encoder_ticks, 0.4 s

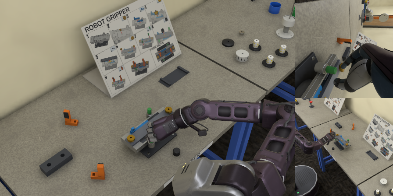R joints 49 86 -64 112 119 -28 -103, 472 -291 93, 70 -1 -71, 3 100 2, 14, tips 12 21 104, 13 58 106, 5 36 60, -8 33 53, -18 32 48. Torso joints 646. Base. Camera -63 313 1046, 49 -53 -70, -73 -68 0
2609,3031,1324,3320,3402,1728,880,14,12,21,104,13,58,106,5,36,60,-8,33,53,-18,32,48,646,0,0,2048

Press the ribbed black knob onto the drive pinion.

2632,3041,1347,3333,3387,1694,924,13,12,21,104,13,58,105,5,36,62,-8,33,55,-17,32,49,646,0,0,2048
